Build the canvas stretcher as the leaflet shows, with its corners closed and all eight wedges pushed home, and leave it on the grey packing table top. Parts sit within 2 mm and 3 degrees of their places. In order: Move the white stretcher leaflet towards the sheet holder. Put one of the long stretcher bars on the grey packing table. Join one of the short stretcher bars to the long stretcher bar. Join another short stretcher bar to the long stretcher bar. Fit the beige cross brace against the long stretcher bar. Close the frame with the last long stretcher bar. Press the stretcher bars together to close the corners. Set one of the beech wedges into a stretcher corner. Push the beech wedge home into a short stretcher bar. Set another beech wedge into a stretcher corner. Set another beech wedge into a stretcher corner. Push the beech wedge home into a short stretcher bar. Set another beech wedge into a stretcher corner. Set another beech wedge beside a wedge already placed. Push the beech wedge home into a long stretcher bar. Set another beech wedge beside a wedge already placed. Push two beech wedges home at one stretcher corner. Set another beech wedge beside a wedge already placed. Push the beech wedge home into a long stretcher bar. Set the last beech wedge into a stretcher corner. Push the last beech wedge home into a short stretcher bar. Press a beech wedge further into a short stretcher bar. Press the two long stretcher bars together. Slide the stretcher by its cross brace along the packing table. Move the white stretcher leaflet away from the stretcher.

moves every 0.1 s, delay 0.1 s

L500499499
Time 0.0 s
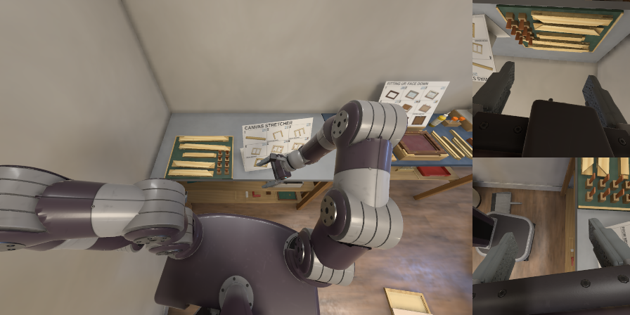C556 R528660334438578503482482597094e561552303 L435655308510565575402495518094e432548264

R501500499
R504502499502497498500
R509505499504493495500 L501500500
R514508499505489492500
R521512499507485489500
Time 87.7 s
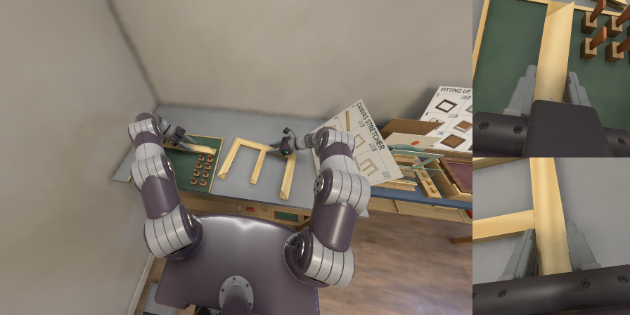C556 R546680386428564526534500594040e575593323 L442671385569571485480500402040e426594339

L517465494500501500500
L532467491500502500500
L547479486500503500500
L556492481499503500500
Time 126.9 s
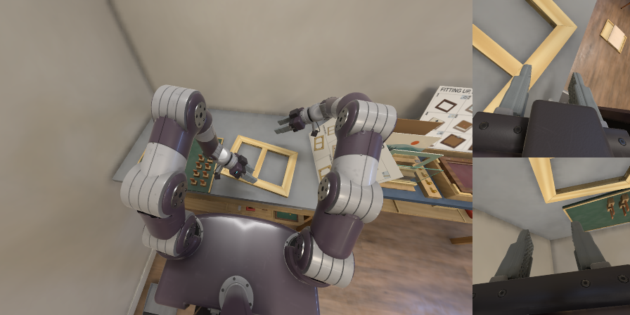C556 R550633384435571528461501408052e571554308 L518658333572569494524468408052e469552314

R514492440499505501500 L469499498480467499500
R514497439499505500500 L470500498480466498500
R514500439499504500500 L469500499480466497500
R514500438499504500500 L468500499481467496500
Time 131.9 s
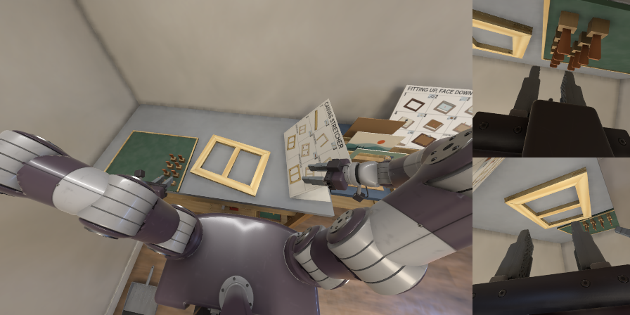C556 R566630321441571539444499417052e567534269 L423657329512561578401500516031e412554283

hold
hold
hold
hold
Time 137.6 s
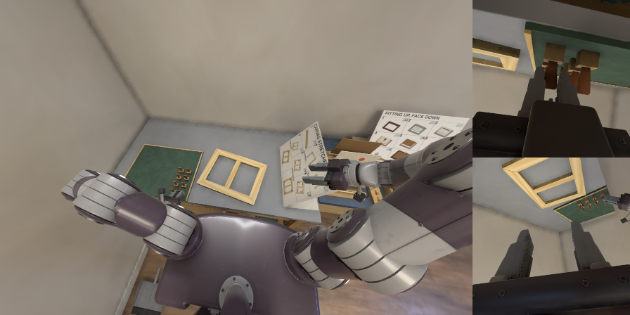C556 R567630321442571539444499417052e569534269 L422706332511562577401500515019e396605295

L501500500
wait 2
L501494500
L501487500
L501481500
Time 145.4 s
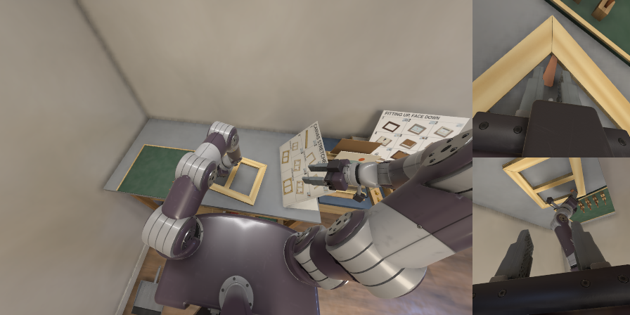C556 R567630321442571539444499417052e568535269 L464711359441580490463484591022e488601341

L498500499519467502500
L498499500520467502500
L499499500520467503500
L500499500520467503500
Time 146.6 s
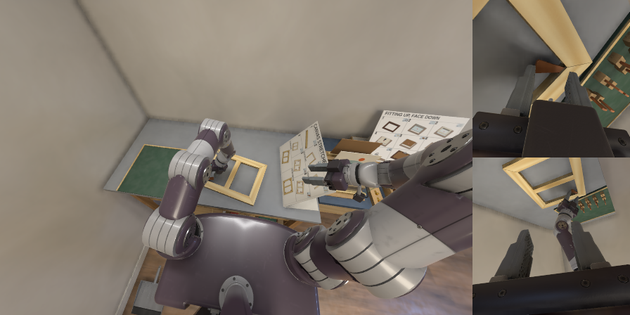C556 R567630321442571539444499417052e568535269 L464712360454587483419451469042e481599342

hold
hold
L500502499
L500505500
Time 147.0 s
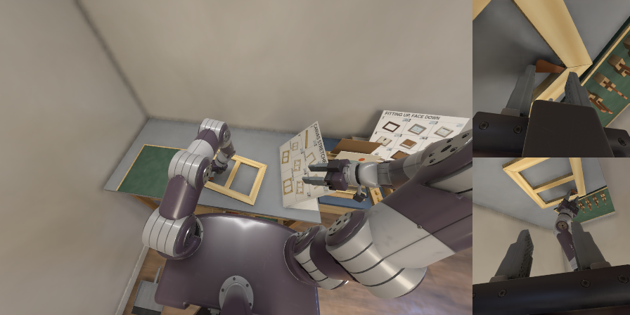C556 R567630321442571539444499417052e568535268 L464712360454587483419451469042e481599341

L499507500500501500500
L499507500
L498505499
L497502498
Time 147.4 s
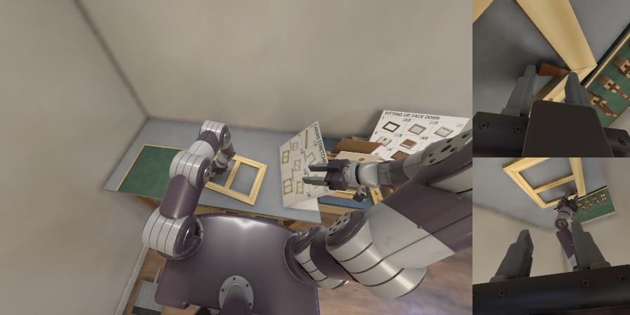C556 R567630321442571539444499417052e568535268 L464715360454587484418451470042e481602342

L496501496
L497499495
L497499494
L496499494
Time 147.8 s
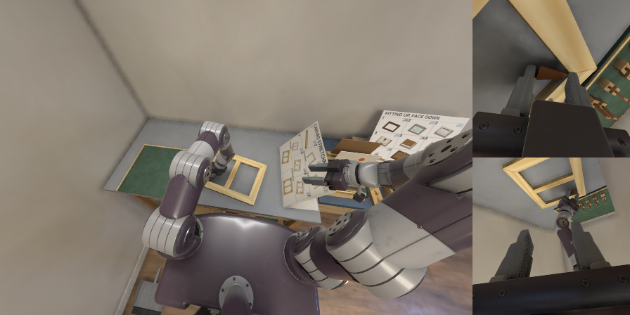C556 R567630321442571539444499417052e568535268 L462715359454587484418451469042e481601342

L495499494
L493499495
L492499497
L492499498
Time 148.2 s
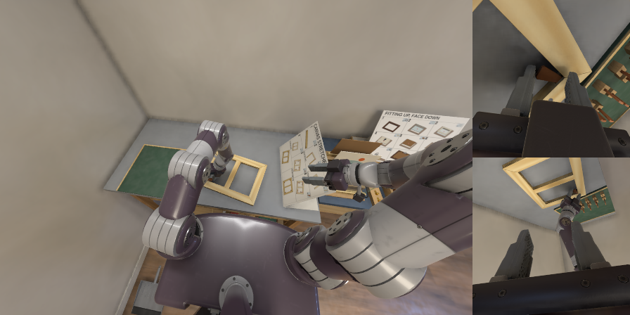C556 R567630321442571539444499417052e568535269 L460715357454587484418451470042e479600342

L493499498
L494499499
L495499500
hold
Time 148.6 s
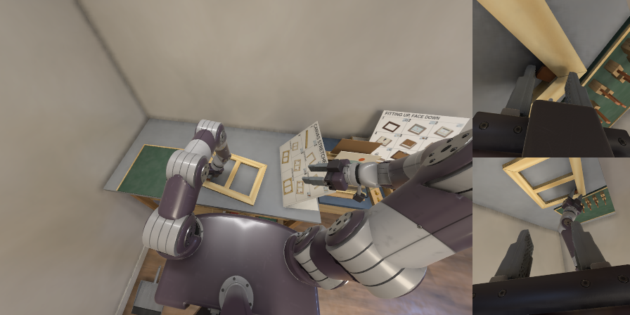C556 R567630321442571539444499417052e568535268 L457715357454587484418451470042e478600342

L498499499
L499499499
L503499500
L506498501
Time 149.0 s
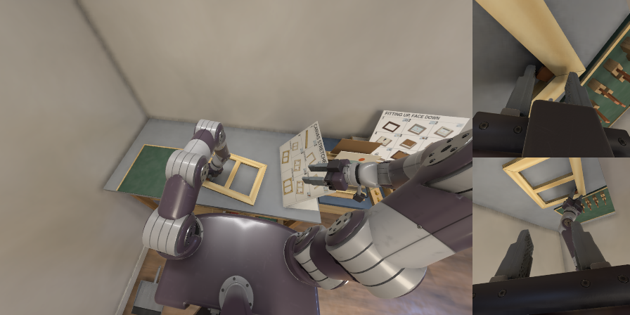C556 R567630321442571539444499417052e568535268 L457715357454587484418451470042e478600342

L508495502
L508492503
L505494501
hold
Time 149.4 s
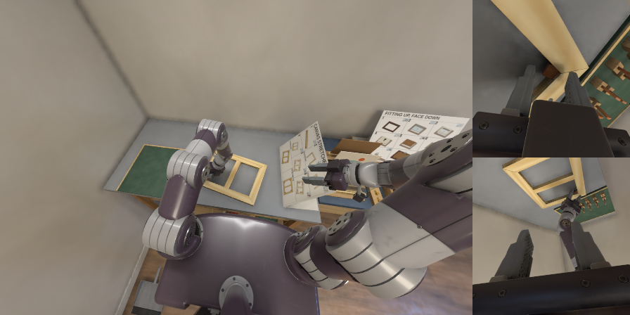C556 R567630321442571539444499417052e568535268 L461713358454587484418451470042e480599342

L499499499
hold
L499498500
L499494499
L499488499
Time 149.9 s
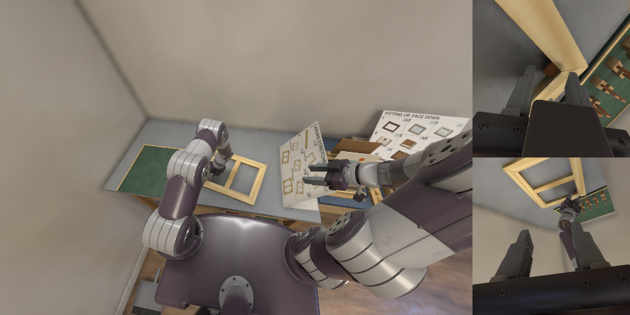C556 R567630321442571539444499417052e568535268 L461712358454587484418451470042e480598341

L500481499
L498476498501501501500
L490472496506505503500
L481472493511511506489
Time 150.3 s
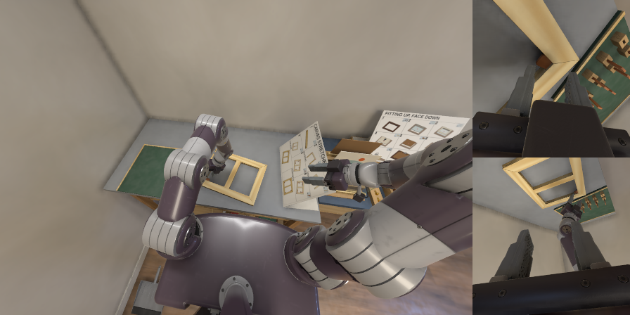C556 R567630320442571539444499417052e568535268 L460704358453587486418451470042e479588339

L476482491516515506500
L474493489519517504500
L474498488521518500500
L475500488521518495500
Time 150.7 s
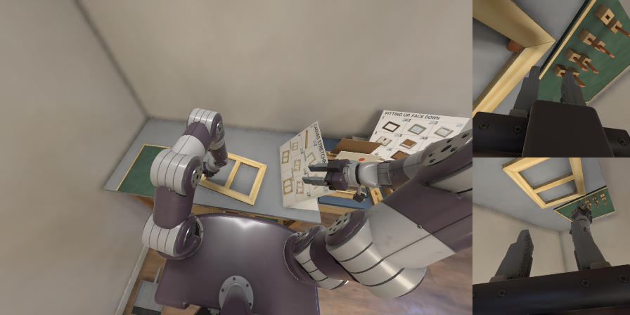C556 R567630321441571539444499417052e568535269 L449697354447583519416451476031e475581329

L476501486520519492500e461505473
Re500500501 L475500484519519488500e446507474
L475500482518519485500
L474499480516517484500
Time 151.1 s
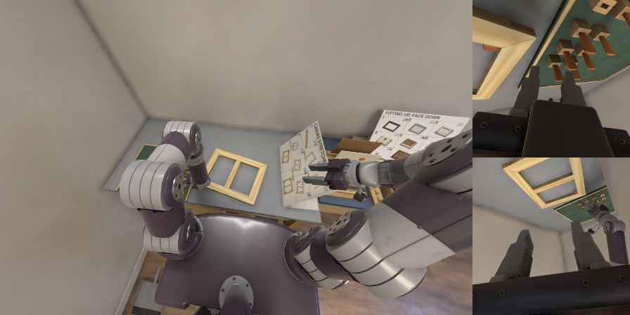C556 R567630321441571539444499417052e569535269 L438697349468578554406468489031e452584317

L473499478514515483500
L470497478513514484500
L464496475512512486500
L460498473510510489500
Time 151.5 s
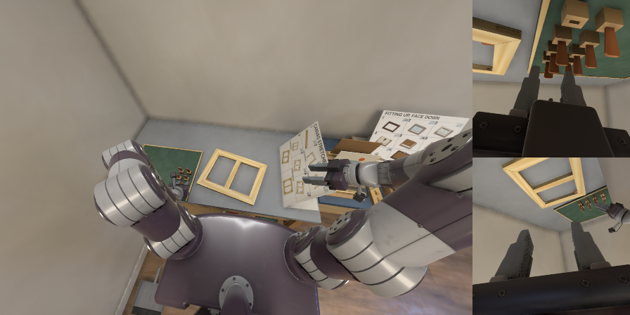C556 R567630321441571539444499417052e569535269 L425696340499569572401491507031e417588298

L464503475508507492500e450516457
L473509481505504495500e462519471
L486515490503502498500
L496516497
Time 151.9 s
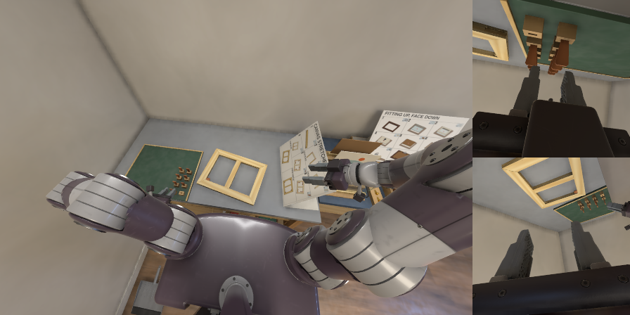C555 R567630321442571539444499417052e569535269 L411698331513561578401500516031e401596285

L500509500
hold
hold
hold
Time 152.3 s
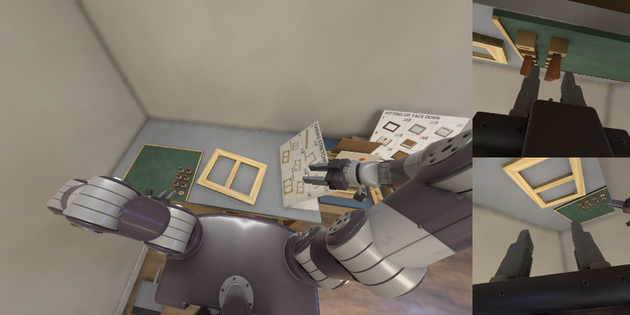C556 R567630321442571539444499417052e569535269 L411702330513560579401500516031e400598284

L500500499
hold
L500501502
L500503504499499500500
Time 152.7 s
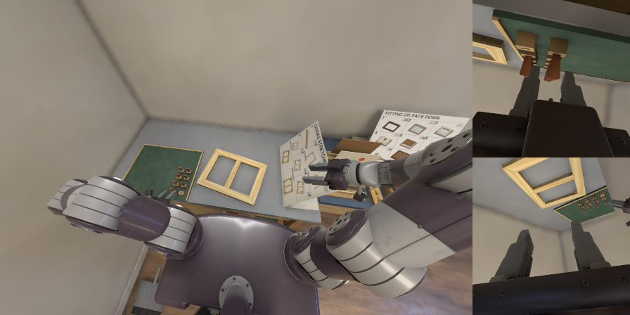C556 R567630321442571539444499417052e569535269 L411702330513560579401500516031e400599285

L500505506
L500507507
L499506507
L499505506
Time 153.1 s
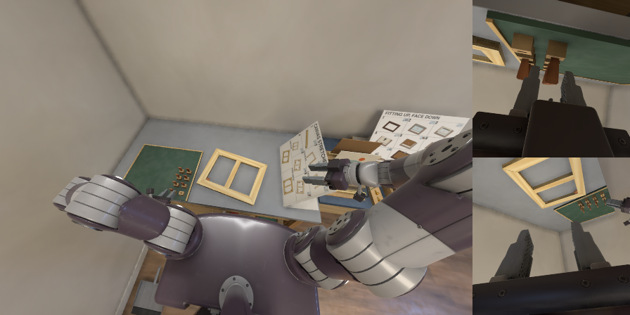C556 R567630321442571539444499417052e569535269 L410705333512561578401500515031e400601288

L500503503500499500500
hold
hold
L500499499500500501469
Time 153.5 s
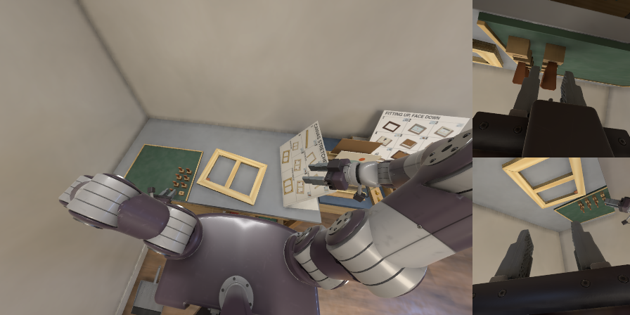C556 R567630321442571539444499417052e569535269 L410706334512561578401500514031e401602289

hold
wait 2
L501499500
hold
hold
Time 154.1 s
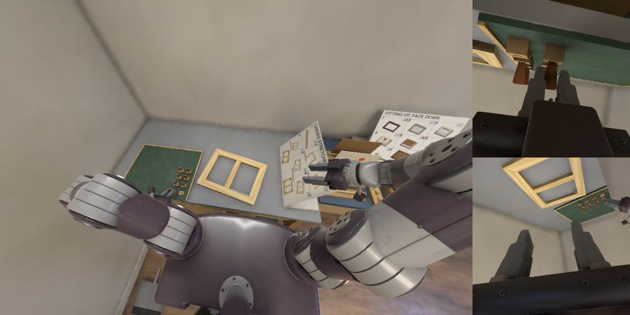C556 R567630321442571539444499417052e569535269 L410706334511561578401500514019e401602289

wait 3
L501500500
hold
L501499500
hold
hold
L501494500
L501487500
L501482500
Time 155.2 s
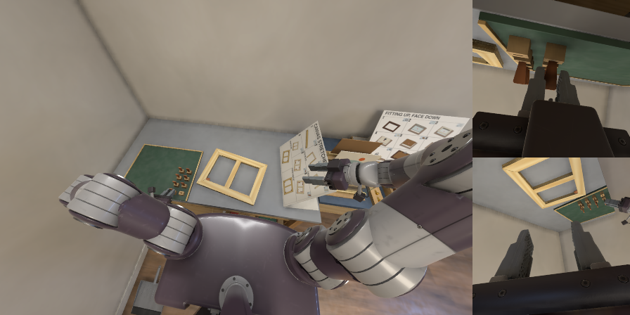C556 R567630321442571539444499417052e569535269 L410704334511561578401499514019e401599289

L500477500
L500471500
Re500500499 L504468503500500500500e504468503
L518474514499500504500
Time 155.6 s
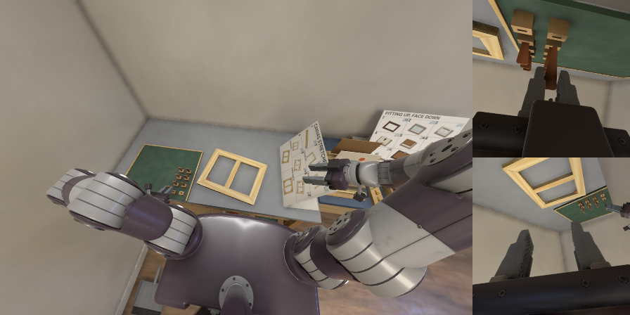C556 R567630321442571539444499417052e569535269 L410694335510562578401499514019e403587289

L532484527498500508500
L542493534496503513500
L545498535496507518500
L544500534496513524500
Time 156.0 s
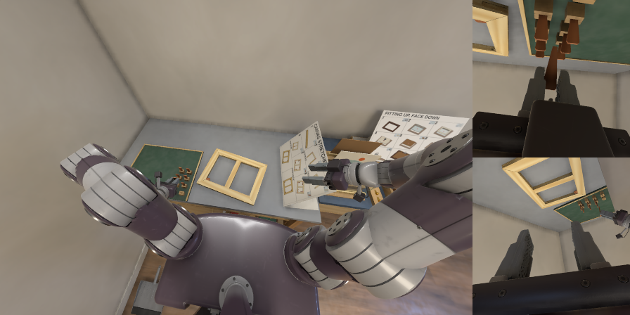C556 R567630321442571539444499417052e569535269 L424688347503566575403485517019e423581308

L542501531495518528500
L537501527495522529500
L532500524496524529500
L527499521495526528500
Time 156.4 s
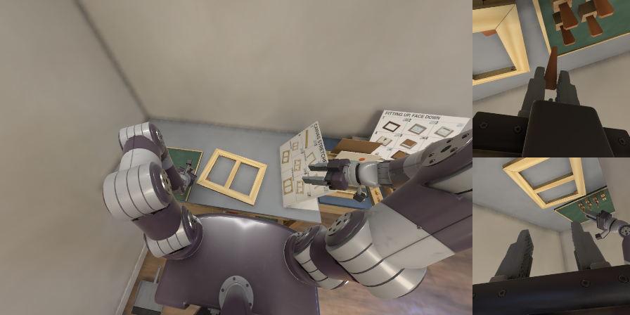C556 R567630321442571539444499417052e568535268 L441688360495571571425451544019e446579318

L524499519495526527500
L522500517495527526500
L520500516495527526500
L519499514495528526500
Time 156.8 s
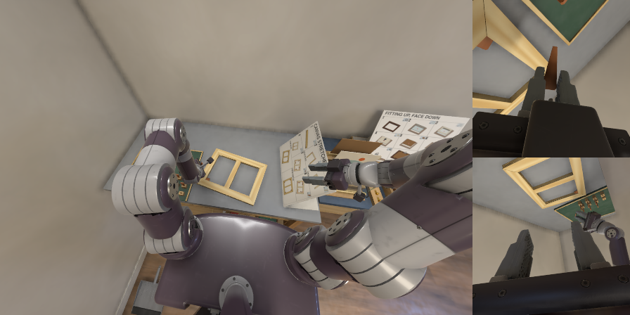C556 R567630321442571539444499417052e568535269 L452689369493573568473433569019e458578321

L518499514495528525500
L517499513495528525500
L517499513496528525500
L517500512495529525500
